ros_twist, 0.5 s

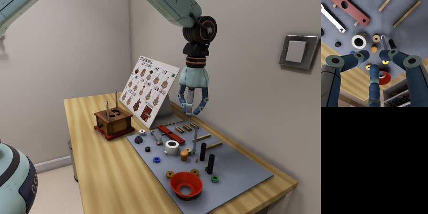R 574 -24 172, -1 1 -100, 27 -96 -1, 21, tips 0 -18 147, 16 9 147, -16 9 147. Base. Camera 210 -494 428, 43 81 -39, 89 -46 3

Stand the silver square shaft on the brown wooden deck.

twist: {linear: {x: 0.027, y: -0.038, z: -0.031}, angular: {x: 0.00, y: 0.00, z: 0.04}}
gripper: {position: 0.022}
thumb: {thumb_x: 0.000, thumb_y: 0.000, thumb_z: 0.000}
index: {index_x: 0.000, index_y: 0.000, index_z: 0.000}
middle: {middle_x: 0.000, middle_y: 0.000, middle_z: 0.000}
cmd_vel: {linear: {x: 0.000, y: 0.000}, angular: {z: 0.000}}
